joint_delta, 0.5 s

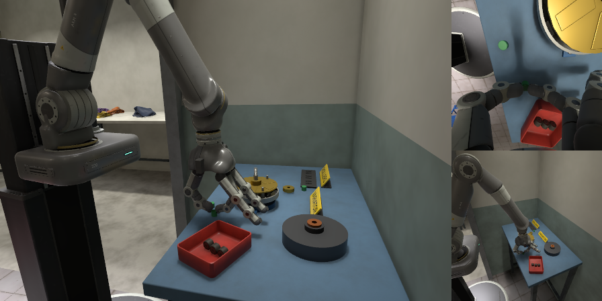R joints -6 22 1 129 -9 31 -2, 476 46 30, 3 0 -100, 100 4 3, 6, tips 0 -18 158, 30 117 164, 0 12 160, -30 117 163. Torso joints 763. Base. Camera 781 -529 361, -41 87 -26, 91 41 -4

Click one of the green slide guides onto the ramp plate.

R464519532321426723408494t500507496i500500500m500489494r500500500 B500500500
